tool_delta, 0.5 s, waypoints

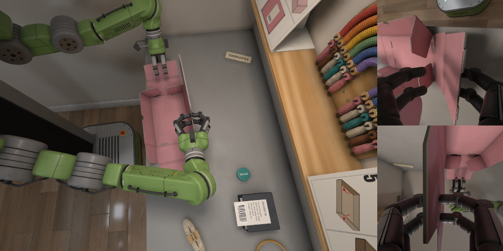R -7 603 259, -7 32 94, -99 6 -10, 0, tips 18 -10 128, 18 6 124, -18 6 126, -18 -10 127. L -137 710 521, 8 88 -47, -14 48 87, 44, tips 19 30 130, 18 -30 130, -18 -30 130, -18 31 130. Base. Camera 799, -2 94 35, 100 2 0

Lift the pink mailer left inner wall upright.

R505502503500500501500t501506496i500488491m500491496r500515491 L500423499489500501499t500500500i500500500m500500500r500500500 B500500500
